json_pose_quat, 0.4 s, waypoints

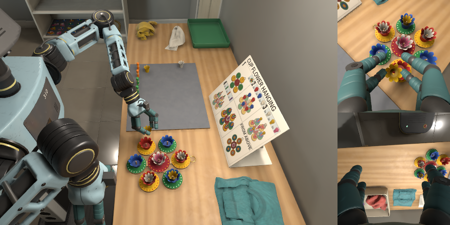R 353 -300 362, 0 0 -100, 0 100 0, 112, tips 19 -66 131, 19 66 131, -19 66 131, -19 -66 131. L 445 70 123, 45 -45 -77, -71 -70 0, 26, tips 19 21 131, 19 -21 131, -19 -21 131, -19 21 131. Base. Camera 491 -485 881, 4 65 -76, 100 -2 3
{"right": {"position": [0.353, -0.300, 0.362], "rotation": [0.001, 0.000, -1.000, 0.000], "gripper": 0.112, "thumb": [0.019, -0.066, 0.131], "index": [0.019, 0.066, 0.131], "middle": [-0.019, 0.066, 0.131], "ring": [-0.019, -0.066, 0.131]}, "left": {"position": [0.445, 0.070, 0.123], "rotation": [0.129, 0.868, -0.364, 0.313], "gripper": 0.026, "thumb": [0.019, 0.021, 0.131], "index": [0.019, -0.021, 0.131], "middle": [-0.019, -0.021, 0.131], "ring": [-0.019, 0.021, 0.131]}, "base": [0.000, 0.000, 0.000]}

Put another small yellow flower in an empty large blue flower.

{"right": {"position": [0.352, -0.300, 0.363]}, "left": {"position": [0.402, -0.028, 0.103], "rotation": [0.168, 0.819, -0.463, 0.295], "middle": [-0.019, -0.018, 0.131], "ring": [-0.019, 0.018, 0.130]}}
